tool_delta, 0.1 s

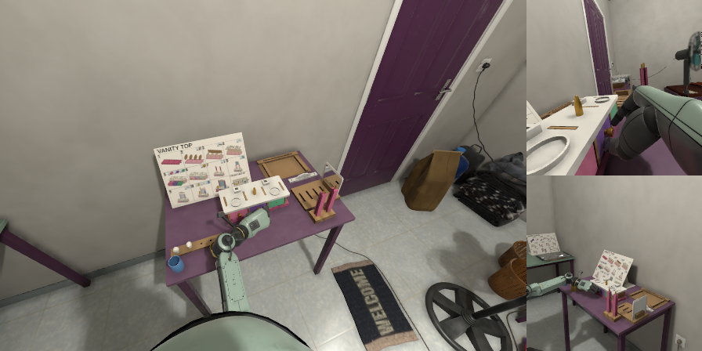R -18 751 556, 7 62 78, 92 -34 19, 14, tips 19 32 148, 20 80 150, 9 51 84, -14 50 74. Base. Head -23 43. Camera 805, 0 69 73, 100 0 0

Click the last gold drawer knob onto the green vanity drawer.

R495502484500498499499t500501500i500500500m499502504r500499504 E500500
